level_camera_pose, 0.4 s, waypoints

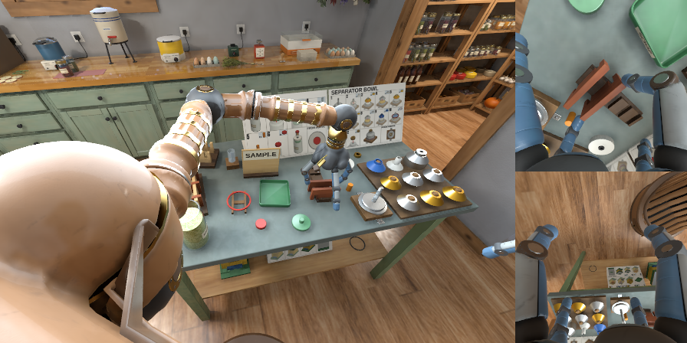R 605 456 143, 0 100 0, -79 0 61, 195, tips 0 -110 179, 109 0 179, 0 109 179, -109 0 179. L 264 618 584, 0 100 0, -100 0 -6, 108, tips 0 63 179, 145 0 158, 0 -65 179, -140 0 163. Base. Head 37 44. Camera 687, 0 70 72, 100 0 0
R651614286500600500421500561195t500500500i500500500m500500500r500500500 L566655396500600500400500494108t500500500i500500500m500500500r500500500 B500500500 E500500

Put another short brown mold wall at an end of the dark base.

L566649396500600500400500493091t500476494i487500510m500534491r509500507
